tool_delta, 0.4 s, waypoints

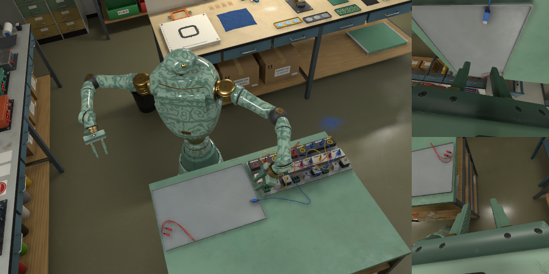R -693 1399 1090, 28 71 -65, -92 0 -39, 40. L 117 1451 884, -58 81 -1, 3 1 -100, 40. Base. Camera 1640, -7 77 64, 100 9 0

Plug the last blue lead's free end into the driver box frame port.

R500500500 L500500500 B485532497
